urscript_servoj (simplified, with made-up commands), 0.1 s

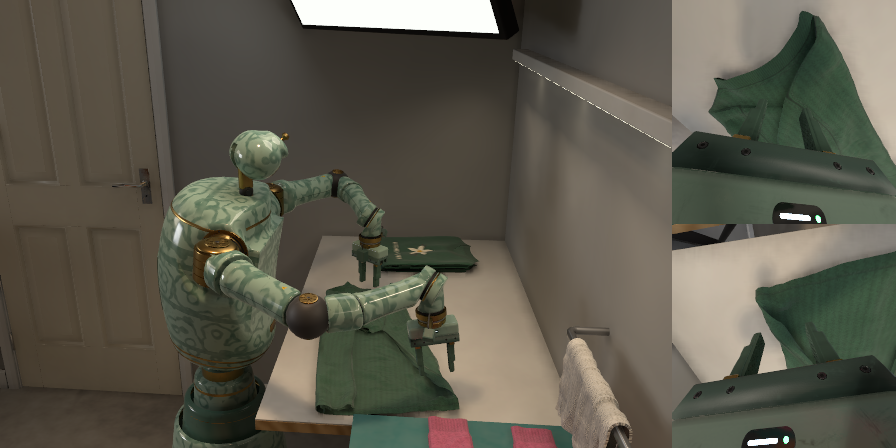R joints 94 40 -82 80 112 -104 -28, 612 -259 904, 13 1 -99, -98 -17 -13, 58. L joints 100 61 -97 127 117 -102 -28, 407 250 886, -1 1 -100, 80 -60 -2, 46. Torso joints 255. Base. Camera 575 -1563 1708, -14 93 -33, 99 14 -1
right: servoj([1.6325, 0.7050, -1.4264, 1.4020, 1.9594, -1.8178, -0.4872])
right: rq_move(120)
left: servoj([1.7456, 1.0571, -1.6887, 2.2146, 2.0422, -1.7878, -0.4911])
left: rq_move(147)
set_torso([0.255])
set_base([0.000, 0.000, 0.0000])

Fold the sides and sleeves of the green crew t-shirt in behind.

right: servoj([1.5730, 0.7902, -1.3911, 1.5545, 1.7909, -1.6717, -0.4809])
right: rq_move(124)
left: servoj([1.7309, 1.0536, -1.6855, 2.1827, 2.0297, -1.7843, -0.5359])
set_base([0.000, 0.000, -0.0001])
